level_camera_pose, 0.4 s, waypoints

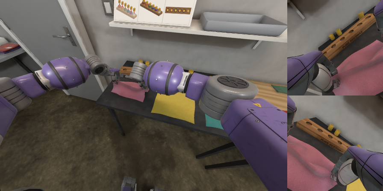R -3 440 436, 0 100 1, 28 -1 96, 0, tips 16 44 122, 18 56 125, 4 48 125, -12 47 122. L -179 440 486, 0 100 0, -28 0 -96, 1, tips 16 -40 122, 21 -55 124, 4 -58 124, -13 -54 122. Base. Head 15 50. Camera 513, 0 77 64, 100 0 0
R499610359500600501528499596000t500500500i500500500m500500500r500500500 L455610371500600500472500404001t500500500i500500500m500500500r500500500 B500500500 E500500

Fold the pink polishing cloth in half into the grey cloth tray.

R499604359t503525487i501482492m501490495 L455604371500600500472500404000t500498499i500503499m500499500
